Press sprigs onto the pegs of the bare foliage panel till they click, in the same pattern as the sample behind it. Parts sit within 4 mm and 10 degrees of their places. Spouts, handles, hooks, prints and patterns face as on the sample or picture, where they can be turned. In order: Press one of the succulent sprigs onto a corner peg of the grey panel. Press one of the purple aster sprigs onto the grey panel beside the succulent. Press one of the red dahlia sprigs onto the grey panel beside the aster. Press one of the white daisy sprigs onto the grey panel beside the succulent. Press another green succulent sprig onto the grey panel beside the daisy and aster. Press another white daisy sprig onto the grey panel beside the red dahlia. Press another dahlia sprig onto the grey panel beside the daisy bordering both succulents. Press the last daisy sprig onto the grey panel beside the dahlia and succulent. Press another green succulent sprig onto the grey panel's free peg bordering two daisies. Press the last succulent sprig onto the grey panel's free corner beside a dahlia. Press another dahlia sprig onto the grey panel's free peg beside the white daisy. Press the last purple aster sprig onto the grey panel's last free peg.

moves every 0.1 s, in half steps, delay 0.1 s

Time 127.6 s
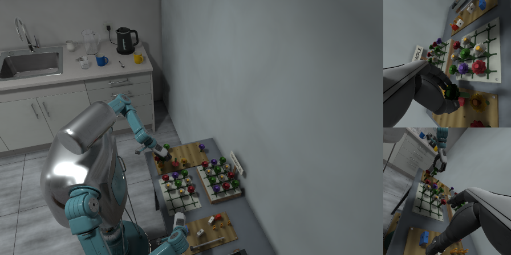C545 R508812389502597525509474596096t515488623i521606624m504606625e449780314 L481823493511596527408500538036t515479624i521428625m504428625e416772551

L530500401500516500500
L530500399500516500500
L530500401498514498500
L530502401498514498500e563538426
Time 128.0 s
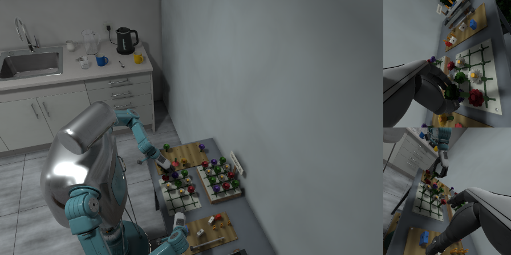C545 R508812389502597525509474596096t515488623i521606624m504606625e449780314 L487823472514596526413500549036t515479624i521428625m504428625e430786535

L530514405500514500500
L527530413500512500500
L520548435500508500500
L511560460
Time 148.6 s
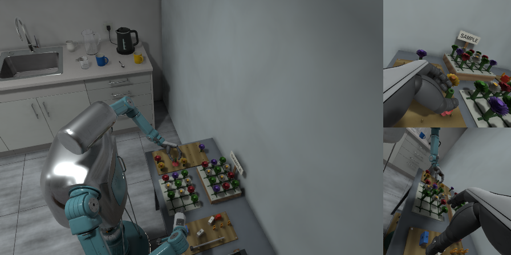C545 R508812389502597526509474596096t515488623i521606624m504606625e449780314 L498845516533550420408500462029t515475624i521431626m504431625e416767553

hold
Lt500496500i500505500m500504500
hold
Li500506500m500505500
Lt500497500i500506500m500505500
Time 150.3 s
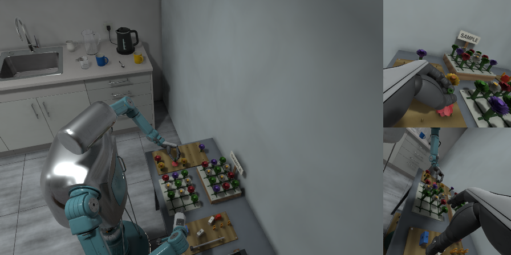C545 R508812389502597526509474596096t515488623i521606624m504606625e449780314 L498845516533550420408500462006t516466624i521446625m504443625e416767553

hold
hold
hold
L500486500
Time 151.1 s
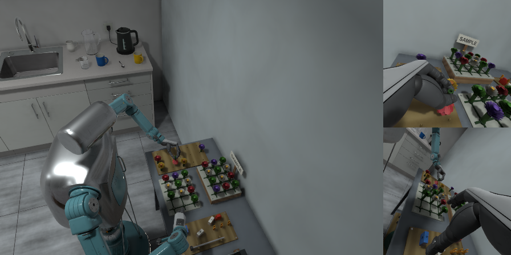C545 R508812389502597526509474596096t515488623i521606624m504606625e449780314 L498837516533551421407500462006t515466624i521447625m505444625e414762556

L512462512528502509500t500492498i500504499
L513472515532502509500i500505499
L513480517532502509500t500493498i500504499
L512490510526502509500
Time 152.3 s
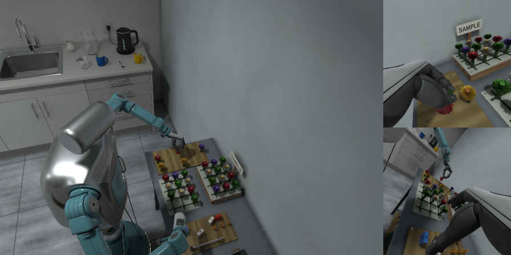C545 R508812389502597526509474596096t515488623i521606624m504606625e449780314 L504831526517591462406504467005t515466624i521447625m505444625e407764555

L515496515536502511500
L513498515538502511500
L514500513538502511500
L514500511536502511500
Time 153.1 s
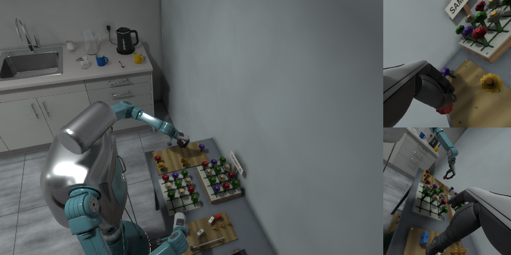C545 R508812389502597526509474596096t515488623i521606624m504606625e449780314 L510832533501599514404505472005t515466624i521447625m505444625e420773549

L514510513536502513500
L514512513536502511500
L512514512536502511500
L512518512536502511500
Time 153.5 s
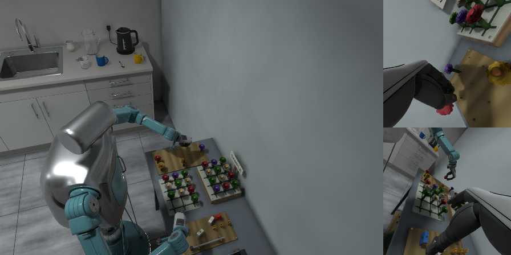C545 R508812389502597526509474596096t515488623i521606624m504606625e449780314 L513834537492591540403503474005t516466624i521447625m505445625e427778543

L512522510536502511500
L512526510536502511500
L510530508538502511500
L508536508534502511500
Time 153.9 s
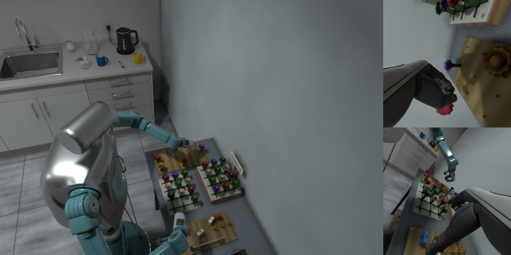C545 R508812389502597526509474596096t515488623i521606624m504606625e449780314 L515839541486576563403501476005t516466624i521447625m505445625e434783536

L510548508522502507500
L508558510510502502500
L504554506
L502540502500500500500t500492498i500505498
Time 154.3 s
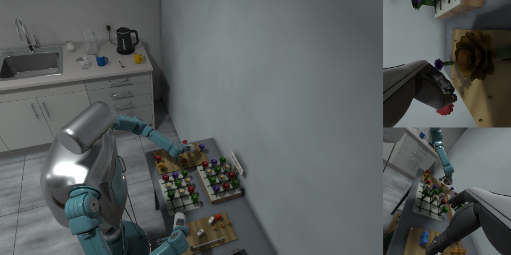C545 R508812389502597526509474596096t515488623i521606624m504606625e449780314 L516849543484569571403500477005t516466624i521447625m505445625e438787529

L500520500t500493498i500504498
Lt500494498m499502499
hold
hold
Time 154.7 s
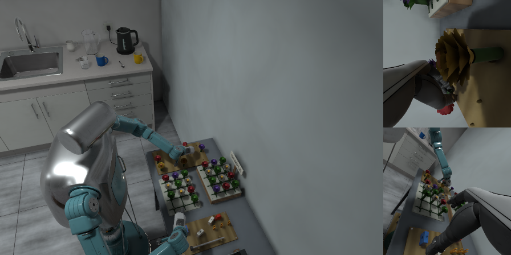C545 R508812389502597526509474596096t515488623i521606624m504606625e449780314 L516852543484569571403500477005t516466624i521447625m504445625e438788528

L500502500
L500506500
L500510500t500496499
L500512500e506498498
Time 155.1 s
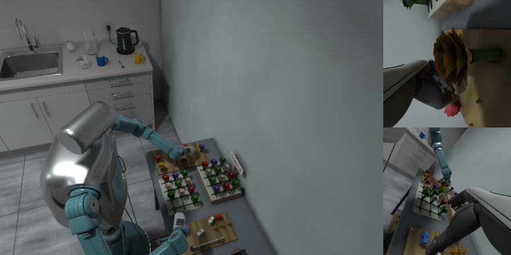C545 R508812389502597526509474596096t515488623i521606624m504606625e449780314 L516853543484569571403500477001t516463623i521449624m503445625e438788527

L500512500
L500510500t499500501i500500501
L500512500
L500512500i500501500
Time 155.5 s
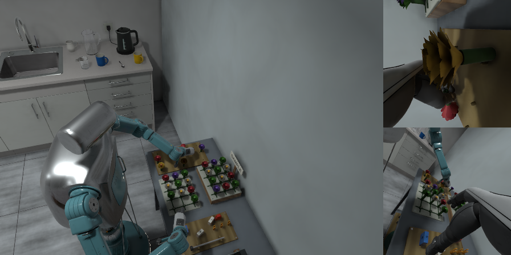C545 R508812389502597526509474596096t515488623i521606624m504606625e449780314 L516855543484569571403500477000t516463624i521449625m504446625e439788526

L500512500t500498499i500502499m501502500
L498500500t500496499i500503499m501502500
hold
hold
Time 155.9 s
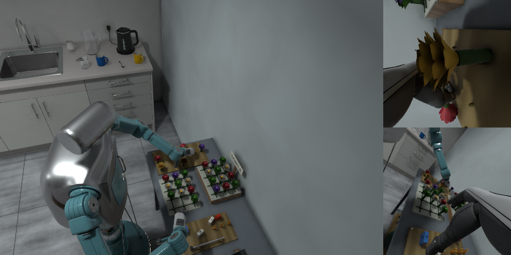C545 R508812389502597526509474596096t515488623i521606624m504606625e449780314 L516856543484569571403501477000t515462623i521451624m505448624e439788526

L500500500t500497499m500501500
hold
Lt500497499
Lt500499500i500501500
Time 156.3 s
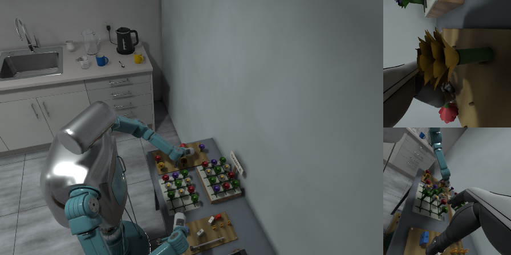C545 R508812389502597526509474596096t515488623i521606624m504606625e449780314 L516856543484569571403500477000t515461623i521451625m505449624e439788526

hold
hold
Lt500501500i500499501m500497501
Lt500507500i500490501m499490501
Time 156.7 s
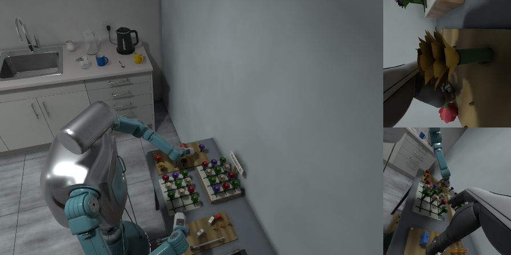C545 R508812389502597526509474596096t515488623i521606624m504606625e449780314 L516856543484569571403500477000t515462624i521451625m505449625e439788526

Lt500513501i501481501m500487501
Lt500513501i501480501m500487500
Lt500509500i500482499m500488500
Li499486499
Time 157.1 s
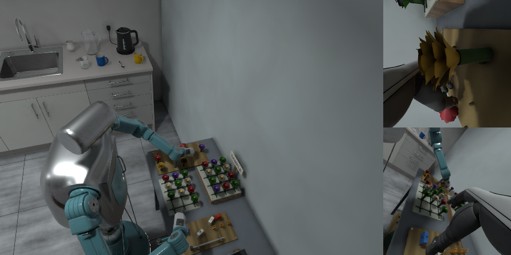C545 R508812389502597526509474596096t515488623i521606624m504606625e449780314 L516855543484569571403501477026t515475625i522433625m504434625e439788526

Li499490499m500496500
Li500498500
L500490500i500503501
L500474500i500505501
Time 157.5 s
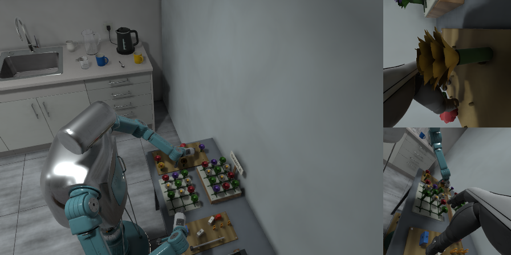C545 R508812389502597526509474596096t515488623i521606624m504606625e449780314 L516855543484569571403500477033t515476624i521426625m504430625e439788527

L500460500
L500452500
L500454500
L500466500
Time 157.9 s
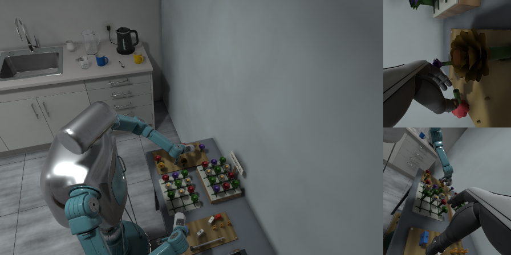C545 R508812389502597526509474596096t515488623i521606624m504606625e449780314 L516846543484569571403501477032t515477624i521429625m504430625e438786531

L500480500
hold
hold
L500498502t500501500i500499500m500499500
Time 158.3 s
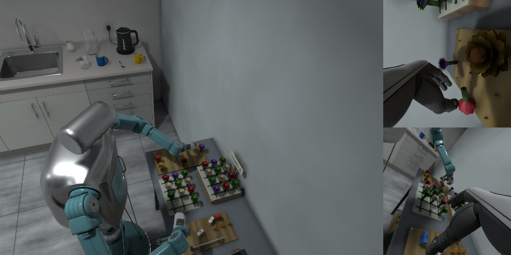C545 R508812389502597526509474596096t515488623i521606624m504606625e449780314 L516843543484569571403500477032t515477624i521429625m504430625e437785532

L498492504492500498500t500507500i500494500m500493500
L496486510482498493500t500511500i500489500m500489500
L494488512472498489500
L493490514466496487500
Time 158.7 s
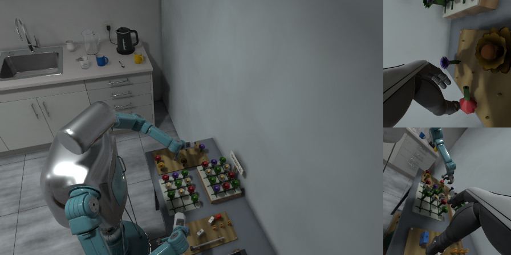C545 R508812389502597526509474596096t515488623i521606624m504606625e449780314 L515841544486577562403502476050t515485624i521420626m504420625e434783536

L493492514464496487500
L494496512464496487500
L494496512464496487500e471474533
L493496514462496487500
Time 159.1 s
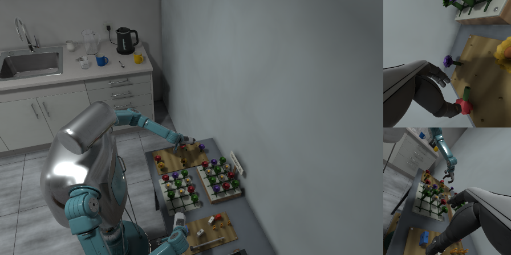C545 R508812389502597526509474596096t515488623i521606624m504606625e449780314 L514841546493592539404505472054t515488624i521419625m504419625e427778543

L493496514462496487500
L494498512464496487500
L496500512464496487500
L493500514464496487500
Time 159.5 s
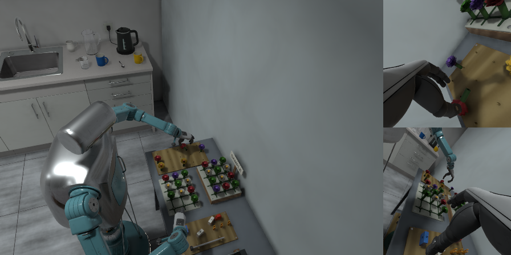C545 R508812389502597526509474596096t515488623i521606624m504606625e449780314 L513840547502599512405506468054t515488624i521419625m504419625e421774548

L493500514464496487500
L493500514463496485500
L494502512462494487500
L494502512464496487500
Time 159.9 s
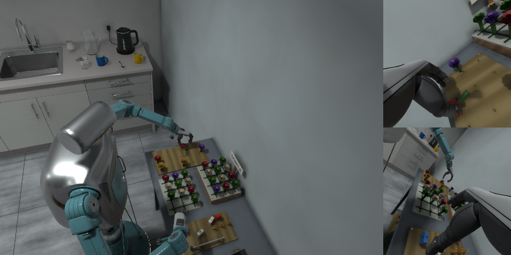C545 R508812389502597526509474596096t515488623i521606624m504606625e449780314 L512840549512598485407506463054t515488624i521419625m504419625e416770552

L494502512464496487500
L494502512462496487500
L493502514462494487500e488512496
L493504514464494487500e485536483
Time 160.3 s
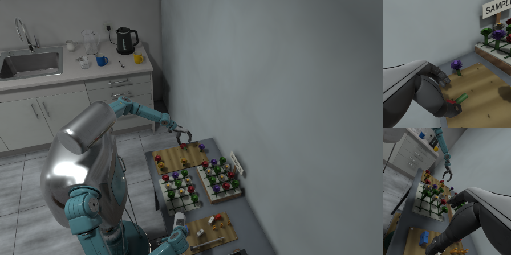C545 R508812389502597526509474596096t515488623i521606624m504606625e449780314 L512840551522589460409504458054t515488624i521419625m504419625e414769553

L492506510464496487500
L494504510463496485500
L494504510463496485500
L494506512465496485500
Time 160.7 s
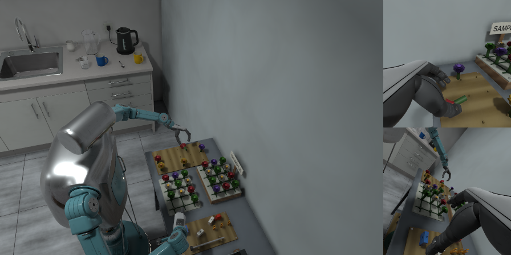C545 R508812389502597526509474596096t515488623i521606624m504606625e449780314 L510841553533572439411502454054t515488624i521419625m504419625e412780546

L492510512470496487500
L494512510476498491500
L496506506486500495500
L500502502494500498500
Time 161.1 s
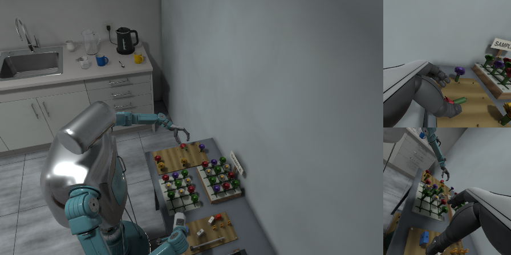C545 R508812389502597526509474596096t515488623i521606624m504606625e449780314 L509842554538558428412500453054t515488624i521419625m504419625e417785541

hold
hold
L498514500
L496528502502498502500
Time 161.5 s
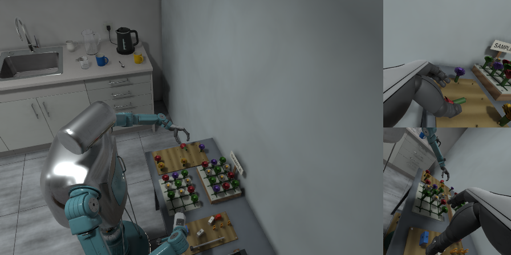C545 R508812389502597526509474596096t515488623i521606624m504606625e449780314 L509843555539557428412500453054t515488624i521419625m504419625e418785540

L498534502
L498534502
L500534502
L500530500
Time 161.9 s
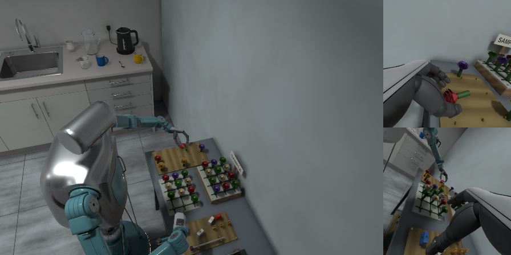C545 R508812389502597526509474596096t515488623i521606624m504606625e449780314 L509850555539558428412500452054t515488624i521419625m504419625e426787536

L500518498
hold
L500500500
Lt500496500i500503500m500503500
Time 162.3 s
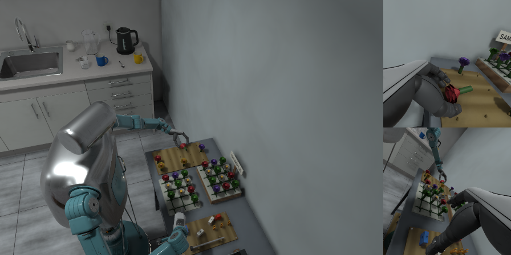C545 R508812389502597526509474596096t515488623i521606624m504606625e449780314 L509853555539558428412500452054t515488624i521419625m504419625e431786535

Lt500494500i500505500m500505500
Lm500505500
Lt500496500i500505500m500505500
Lt500497500i500505500m500505500
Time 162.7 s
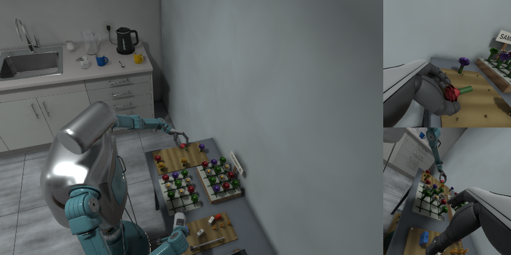C545 R508812389502597526509474596096t515488623i521606624m504606625e449780314 L509853555539558428412500452043t515482624i521423626m504424625e431786535

Lt500497500i500505500m500505500
Lt500501500i500501500m500505500
Li500501500m500501500
Lt500496499i500503499
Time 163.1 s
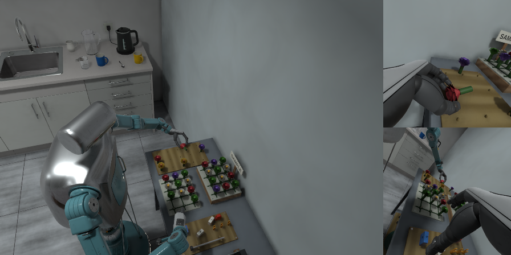C545 R508812389502597526509474596096t515488623i521606624m504606625e449780314 L509853555539558428412500452041t515483624i521426626m504428626e431786535

Lt501491499i500505499m500500499
Li500505499m500501499
Lm500502499
Lt500493499i500506499
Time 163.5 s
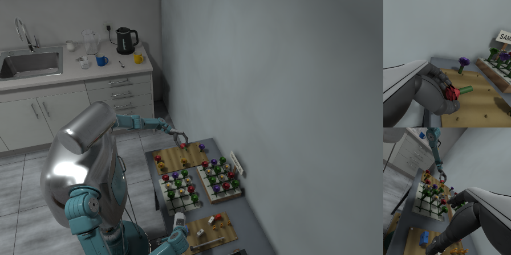C545 R508812389502597526509474596096t515488623i521606624m504606625e449780314 L509853555539558428412500452038t515480624i521427625m504428625e431786535

Lm500503500
Lt500493499
hold
L500496500t501495500i500504500m500501500
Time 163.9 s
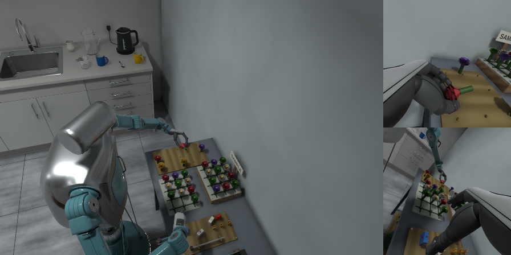C545 R508812389502597526509474596096t515488623i521606624m504606625e449780314 L509853555539558428412500452036t515480624i521428625m504429625e431786535

L502490502498500498500t501496500i500503500
L500480502
L500472500t500497500
L498458498
